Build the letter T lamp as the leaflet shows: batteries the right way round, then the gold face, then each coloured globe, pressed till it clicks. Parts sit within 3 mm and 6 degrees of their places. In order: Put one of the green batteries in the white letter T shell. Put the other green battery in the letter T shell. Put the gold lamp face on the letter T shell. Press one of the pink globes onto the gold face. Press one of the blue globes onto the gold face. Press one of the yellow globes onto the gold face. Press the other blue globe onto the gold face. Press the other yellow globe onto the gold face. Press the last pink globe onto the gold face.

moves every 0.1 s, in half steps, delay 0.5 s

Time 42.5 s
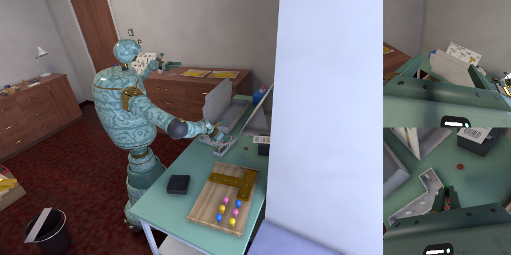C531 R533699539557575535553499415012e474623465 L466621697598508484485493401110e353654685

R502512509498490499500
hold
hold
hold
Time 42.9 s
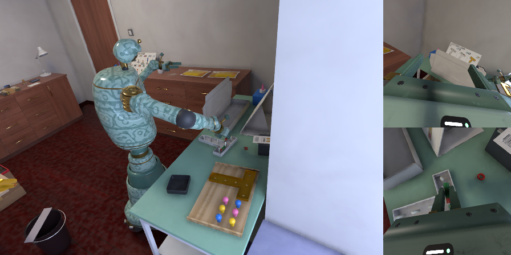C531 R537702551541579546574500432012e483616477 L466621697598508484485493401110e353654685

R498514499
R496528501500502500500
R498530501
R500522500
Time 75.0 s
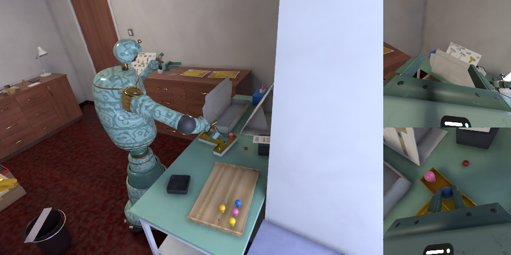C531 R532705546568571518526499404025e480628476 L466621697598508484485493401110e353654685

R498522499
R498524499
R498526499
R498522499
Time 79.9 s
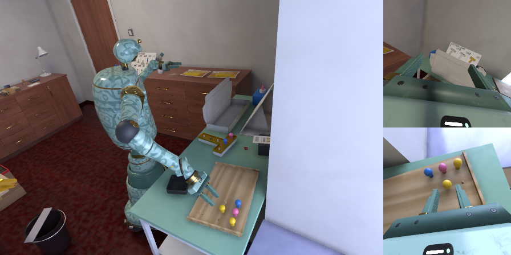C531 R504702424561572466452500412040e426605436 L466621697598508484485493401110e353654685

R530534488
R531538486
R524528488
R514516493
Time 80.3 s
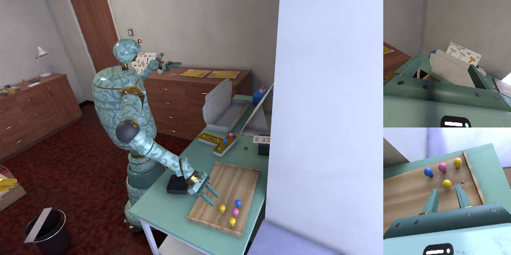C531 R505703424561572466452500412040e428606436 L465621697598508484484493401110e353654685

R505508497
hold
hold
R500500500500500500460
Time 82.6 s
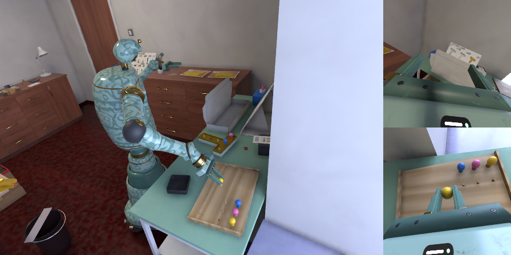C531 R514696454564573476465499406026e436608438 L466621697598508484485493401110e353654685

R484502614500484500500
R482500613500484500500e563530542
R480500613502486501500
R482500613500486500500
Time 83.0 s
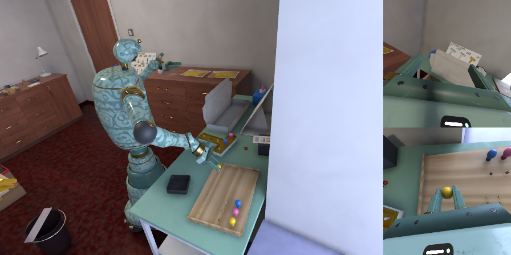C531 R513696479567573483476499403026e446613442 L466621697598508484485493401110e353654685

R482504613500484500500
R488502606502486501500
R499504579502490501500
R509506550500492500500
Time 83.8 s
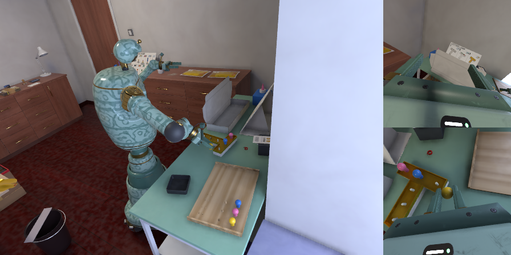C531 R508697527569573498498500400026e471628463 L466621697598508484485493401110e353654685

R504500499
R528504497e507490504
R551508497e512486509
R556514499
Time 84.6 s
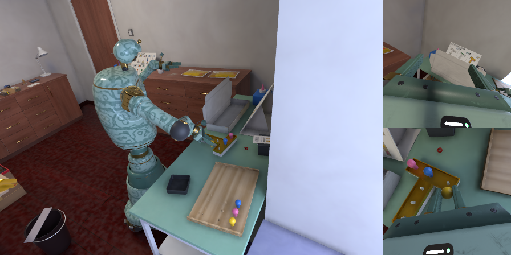C531 R513699531569573500500500400026e474628467 L465621697598508484485493401110e353654685

R498512499
R500508500
hold
hold
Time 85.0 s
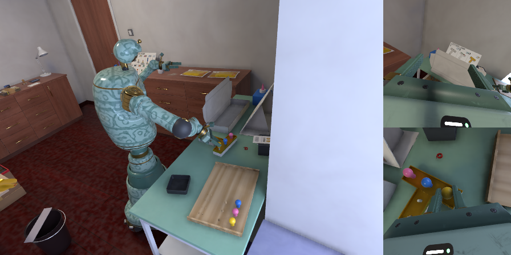C531 R521703531569573500500500400026e475628468 L466621697598508484485493401110e353654685

R498508499
R498518499
R500522500
R499524498
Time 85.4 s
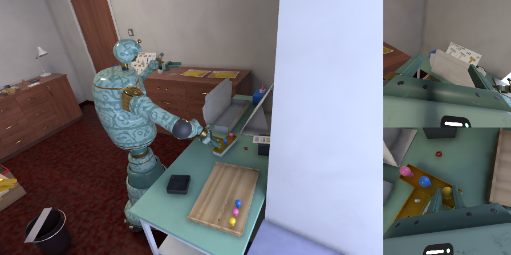C531 R521705531569573500500500400026e475629469 L466621697598508484485493401110e353654685

R499526498
R499522498
R499512498
R499502498
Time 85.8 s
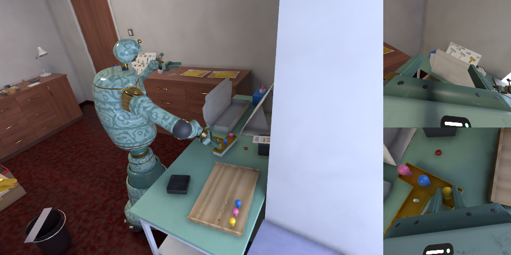C531 R521707531569572500500500400026e475630470 L465620697598508484484493401110e353654685

R498496499
R500492500
R500490500
hold
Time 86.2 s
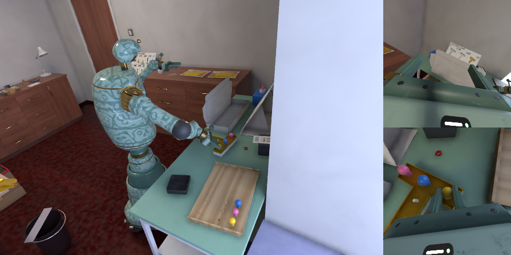C531 R521707531570571500500500400026e475631469 L465621697598507484484493401110e353654685

hold
R500498500
hold
R498504499
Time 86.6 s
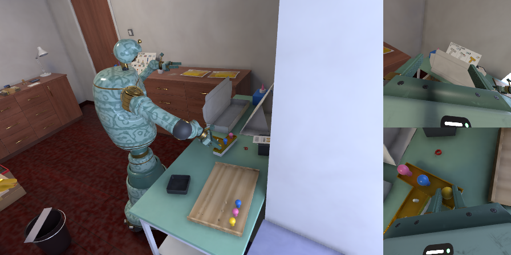C531 R521706531569573500500499400026e475630469 L466621697598508484485493401110e353654685

R498508499502500499511
hold
R500502500
hold
R498496499
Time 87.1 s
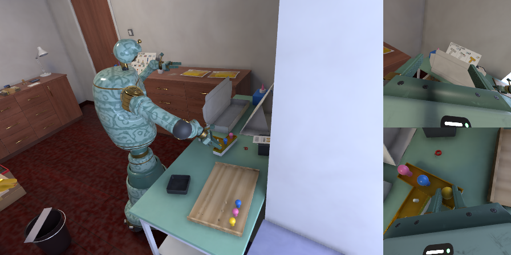C531 R521706531569573500500499400026e475630469 L466621697598508484485493401110e353654685

R491478495
R483460485500504500500
R480452453500510500500
R479454418500516500503
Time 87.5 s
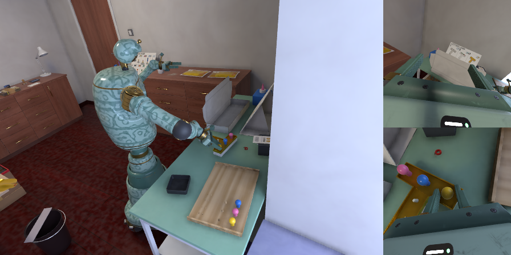C531 R521707531569572500500500400037e475631469 L466621697598508484485493401110e353654685

R480470397498518499500
R485486388498520499500
R490496385500522500500
R492498386501522498500
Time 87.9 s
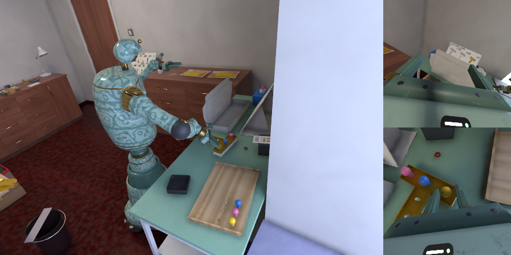C531 R518700526569572498497500400037e472627464 L466621697598508484484493401110e353654685

R496500385499522498500
R500500384498520499500
R504498385500520500500
R508498386500522500500
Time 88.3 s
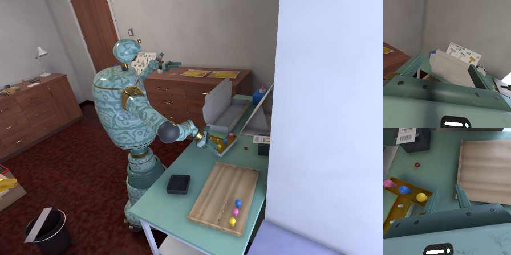C531 R515696503568572488482500402040e459620450 L466621697598508484484493401110e353654685

R512498387498522499500
R516500388498520499500
R518502387501520498500
R520504389501520498500
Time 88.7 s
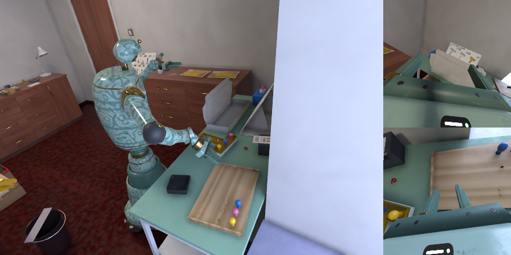C531 R514696478566572477467500406040e446613442 L466621697598508484484493401110e353654685

R524510390498520499500
R525518401498520499500
R523524430500516500500
R517526461500510500500
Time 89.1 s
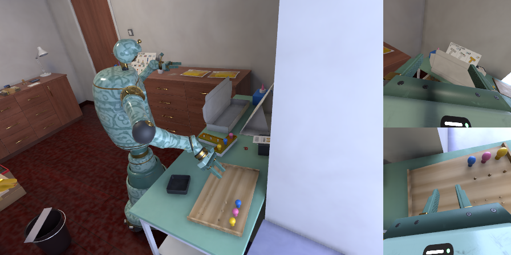C531 R517696454562571467453500412040e440609439 L466621697598508484484493401110e353654685

R511516484
R503504497
hold
hold
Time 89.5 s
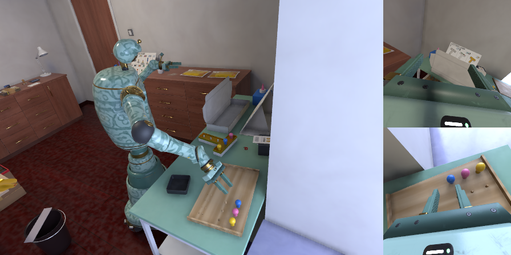C531 R522700433557571458441500419040e441610440 L466621697598508484484493401110e353654685

R510514494
R523528485
R530536479
R529536479501500498500
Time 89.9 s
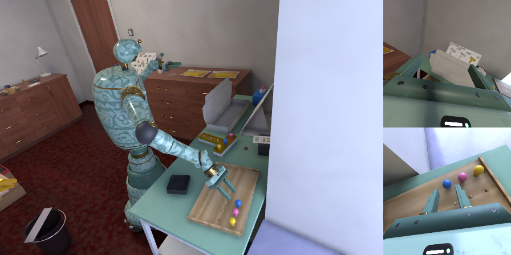C531 R523702431556571457440500420040e443612440 L466621697598508484485493401110e353654685

R521526485
R511516491
R505508495
hold
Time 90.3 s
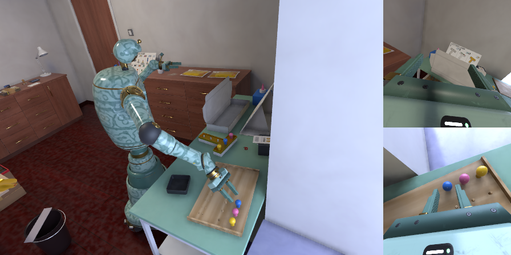C531 R527707428556571457440500420040e448615443 L466621697598508484485493401110e353654685

R500498500
R500498500500500500460
R500498500
hold
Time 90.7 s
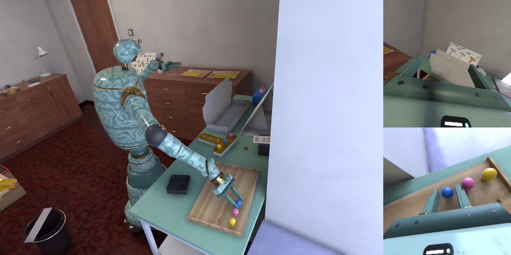C531 R531712425557571458440501420040e451619445 L466621697598508484485493401110e353654685

hold
hold
hold
R498478499
R499454504
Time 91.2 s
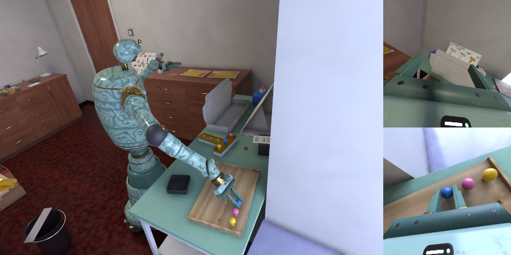C531 R531711425557571458440500420025e451619445 L466621697598508484485493401110e353654685

R498438529500494500500
R497436555500490500500
R496452582500484500500
R496474598500480500500
R496490607500480500500
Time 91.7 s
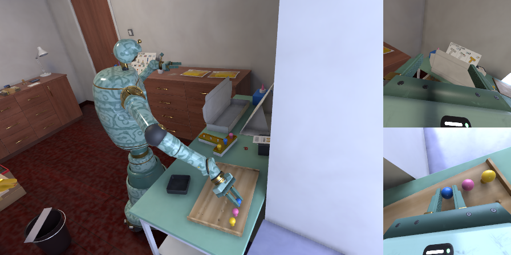C531 R531707426557571457440500420025e449616444 L466621697598508484485493401110e353654685

R495498611500480500500
R493500610500478500500
R492500608500478500500
R489502609500480500500
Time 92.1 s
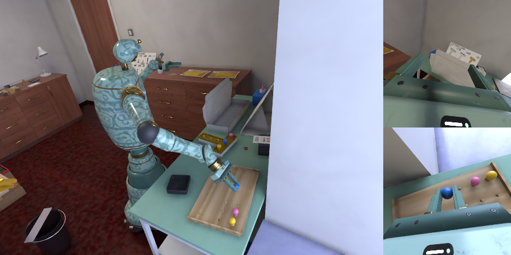C531 R530696442561571464449500414025e445612441 L465621697598508484485493401110e353654685

R487502608500480500500
R483502607502480501500e534514522
R479500606502478501500e533516523
R476498605500478500500e532520525
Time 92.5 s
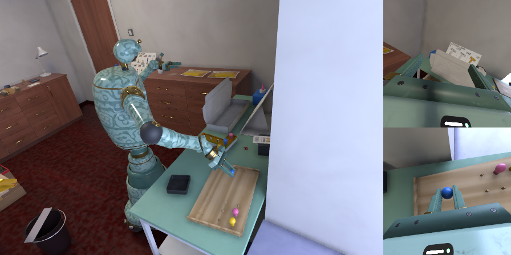C531 R529696466566570474463500407025e448614443 L466621697598508484485493401110e353654685

R469502606499480502500
R470500604500480500500
R468502603500478500500
R464502602500478500500
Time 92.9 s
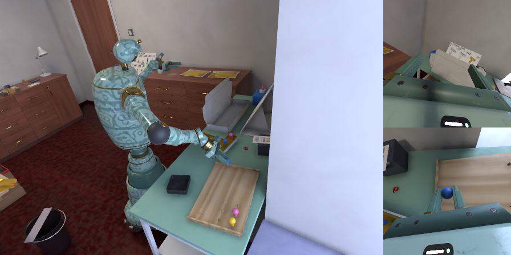C531 R526696489569570484477500403025e455618447 L466621697598508484485493401110e353654685

R462500602500480500500
R463500604502480501500
R465502605502480501500e539530556
R468502603500478500500e539530562
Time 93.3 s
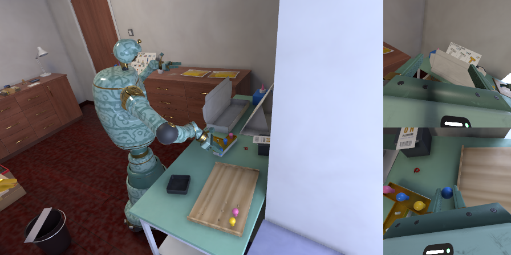C531 R520697512571571495493500400025e462624454 L466621697598508484485493401110e353654685

R473504598500480500500e535530563
R486506575500486500500
R500504548500490500500
R504502522
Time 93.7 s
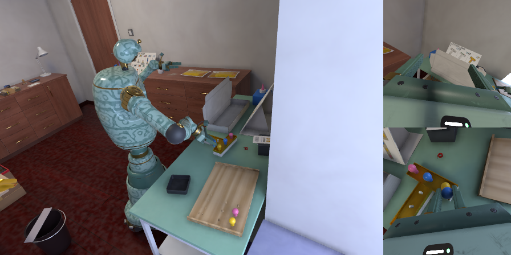C531 R512697535570571506508500400025e471631464 L466621697598508484485493401110e353654685

hold
hold
hold
R500500500
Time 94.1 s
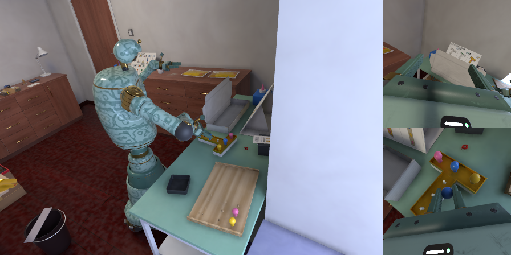C531 R509698551569571514520499402025e476636476 L466621697598508484485493401110e353654685

R504500501
R528504505
R551508510
R556514509
R544518508
R524516504
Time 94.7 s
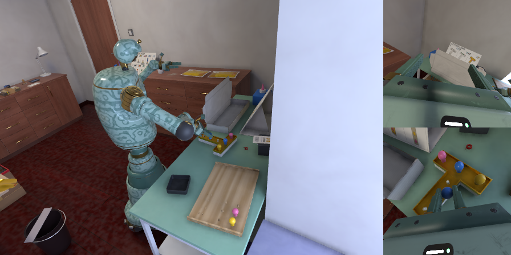C531 R510698552569571514520500402025e477636476 L466621697598508484485493401110e353654685

R506514500
R501514498
R498512499
R498508499
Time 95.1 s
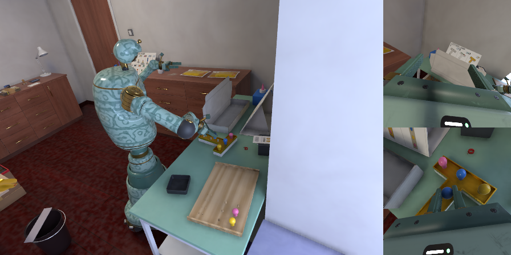C531 R520701554569571514520500402025e479636479 L466621697598508484485493401110e353654685

hold
hold
hold
R500508500
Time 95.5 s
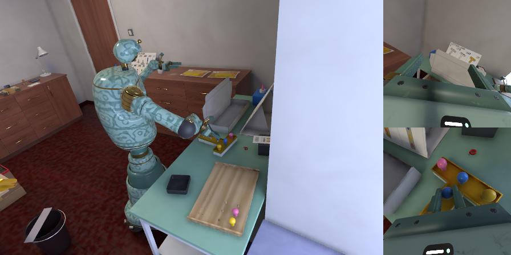C531 R522704554569571514520500402025e479637480 L466621697598508484485493401110e353654685

R500518500
R500522500
R498522499
R499524498
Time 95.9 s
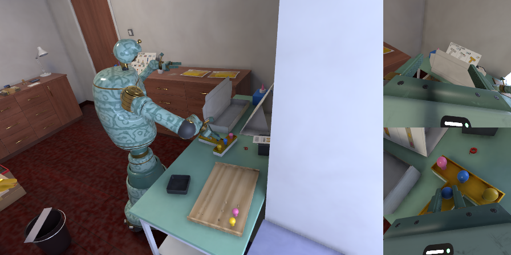C531 R522705554569571514520500402025e479637480 L466621697598508484485493401110e353654685

R499520498
R499512498
R499502498
R498496499
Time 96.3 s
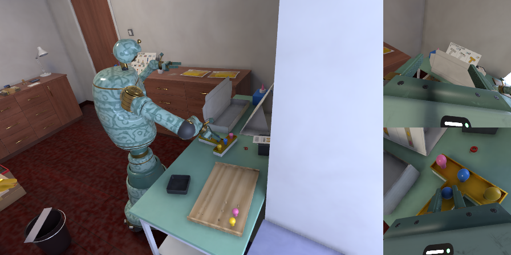C531 R522707554570569514520500402025e478639481 L465620697598507484484493401110e353654685

R498490499
hold
hold
hold
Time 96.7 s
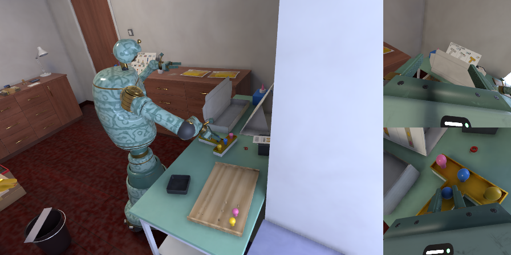C531 R522707554570570515520500402025e478639481 L466621697598508484485493401110e353654685

R500502500
R500506500500500500512
hold
R498502499
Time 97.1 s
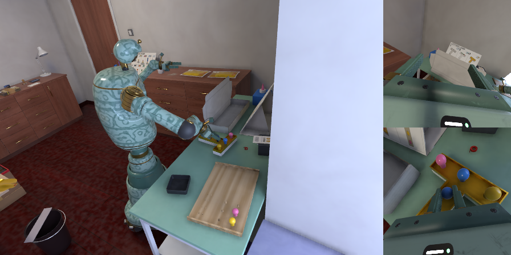C531 R522706554569571514520500402025e478638480 L466621697598508484485493401110e353654685

hold
R499498498
R493480494
R486460484500502500500
R484454452500508500500e489470456
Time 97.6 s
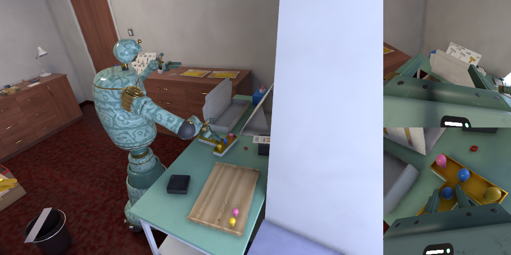C531 R522707554569571514520500402037e478638481 L466621697598508484485493401110e353654685

R485458419500514500503e478464436
R485470401500518500500e466466428
R490482394500518500500e457468428
R494492391500518500500
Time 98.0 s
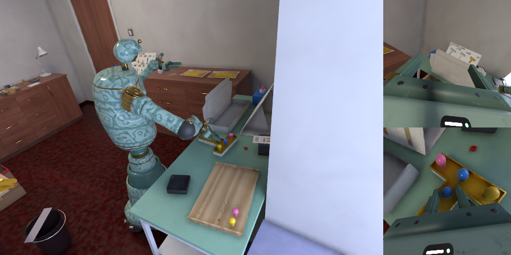C531 R521704553569571514520500402037e478637478 L466621697598508484485493401110e353654685

R494498391500518500500
R495500389498518499500
R494502391498518499500
R494500391500518500500
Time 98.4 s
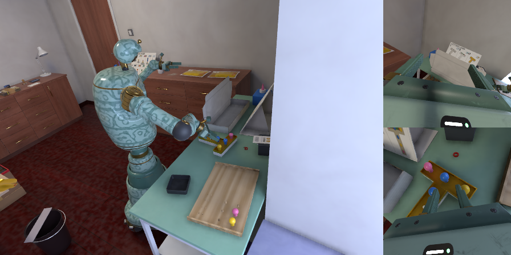C531 R517696536570571507510500400040e471629464 L466620697598508484484493401110e353654685

R494500391500518500500
R495500389500518500500
R496500391500518500500
R494500393498518499500
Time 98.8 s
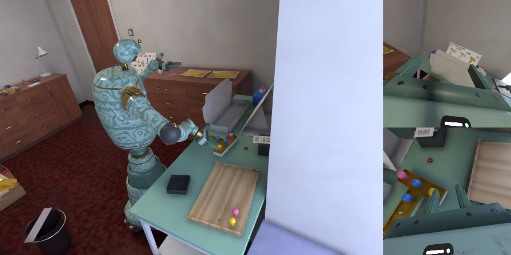C531 R515696512570571498497500400040e459622451 L466621697598508484484493401110e353654685

R494498393498518499500
R494498393500518500500
R494498391500520500500
R494500391500520500500
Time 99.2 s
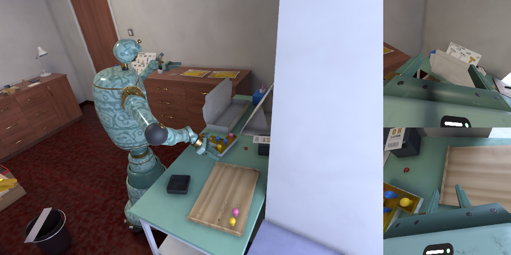C531 R514696489569571489483501401040e447614442 L466621697598508484484493401110e353654685

R494500393500518500500e466482489
R494500393500518500500
R494498391500518500500
R494502391499518502500
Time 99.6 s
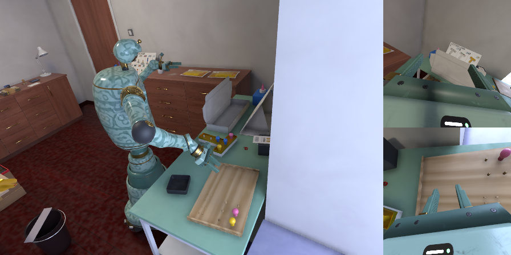C531 R512696465567571479470500405040e437607438 L466621697598508484484493401110e353654685

R496504393498518499500
R499512396498518499500
R503518404500516500500
R509524430500512500500
